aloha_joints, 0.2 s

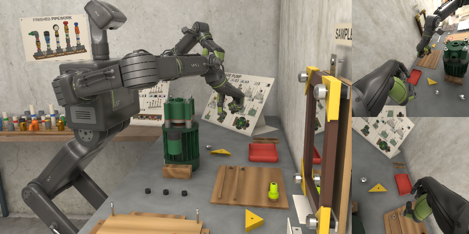R joints 103 19 -97 93 88 -51 24, 497 68 193, 0 2 -100, 59 81 1, 12, tips 17 28 107, 18 66 108, 6 43 74, -10 40 66, -21 39 59. L joints 115 86 -79 115 118 -75 4, 372 296 338, 0 -26 -97, -82 55 -15, 8, tips 18 -30 106, 18 -64 108, 6 -44 74, -10 -40 66, -22 -39 60. Torso joints 325. Base. Camera 723 -1034 487, -36 90 -25, 93 36 -5
[2.000, 1.507, -1.384, 1.999, 2.066, -1.311, 0.071, 0.09, 0.018, -0.030, 0.106, 0.018, -0.064, 0.108, 0.006, -0.044, 0.074, -0.010, -0.040, 0.066, -0.022, -0.039, 0.060, 1.802, 0.331, -1.699, 1.617, 1.541, -0.888, 0.421, 0.12, 0.017, 0.028, 0.107, 0.018, 0.066, 0.108, 0.006, 0.043, 0.074, -0.010, 0.040, 0.066, -0.021, 0.039, 0.059, 0.325, 0.000, 0.000, 0.000]

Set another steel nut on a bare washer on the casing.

[2.000, 1.507, -1.384, 1.998, 2.067, -1.312, 0.070, 0.09, 0.018, -0.030, 0.107, 0.018, -0.064, 0.108, 0.006, -0.044, 0.074, -0.010, -0.040, 0.066, -0.021, -0.039, 0.060, 1.624, 0.339, -1.623, 1.433, 1.749, -0.893, -0.187, 0.12, 0.017, 0.028, 0.107, 0.018, 0.066, 0.108, 0.006, 0.044, 0.074, -0.010, 0.040, 0.065, -0.021, 0.039, 0.060, 0.325, 0.000, 0.000, 0.000]
